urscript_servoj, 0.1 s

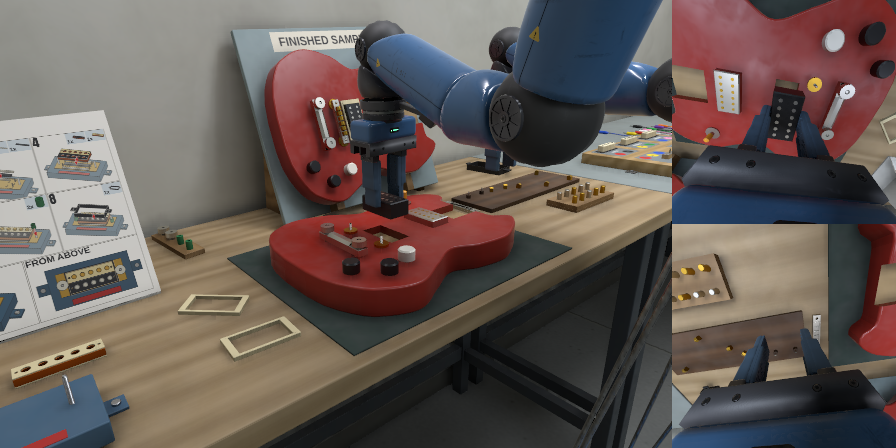R joints 13 6 102 0 -108 -3, 455 -303 100, 0 0 -100, 17 99 0, 45. L joints -22 13 95 0 -108 12, 480 50 113, 0 0 -100, 17 98 0, 37. Torso joints 805. Base. Camera 13 624 340, 67 -66 -35, -71 -70 -5
servoj([0.2290, 0.0965, 1.7881, 0.0008, -1.8861, -0.0572]) # right
rq_move(132) # right
servoj([-0.3925, 0.2321, 1.6509, 0.0003, -1.8842, 0.2171]) # left
rq_move(153) # left
set_torso([0.805])
set_base([0.000, 0.000, 0.0000])

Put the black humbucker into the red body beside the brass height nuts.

servoj([-0.3927, 0.2296, 1.6309, 0.0002, -1.8618, 0.2175]) # left
rq_move(172) # left
set_base([0.000, 0.000, 0.0003])
